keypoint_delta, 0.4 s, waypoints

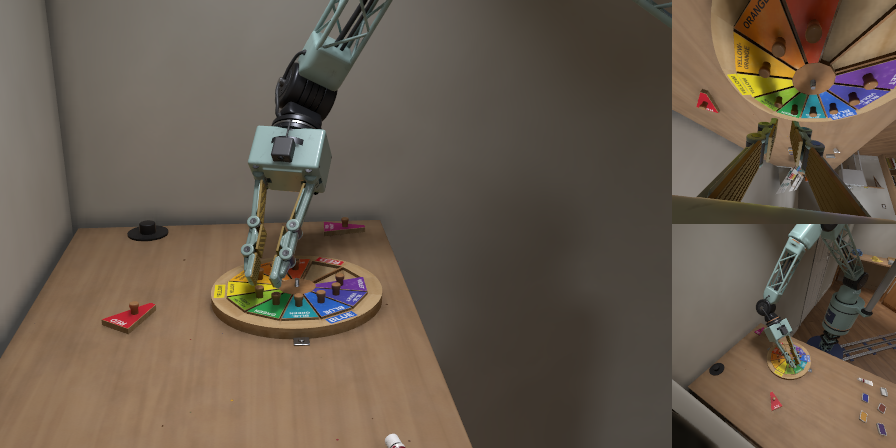R -108 497 1135, -17 66 -73, 98 1 -22, 26. Base. Camera 577, 0 35 94, 100 0 0

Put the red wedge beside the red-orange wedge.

R333498500499491490515490491 B500500500
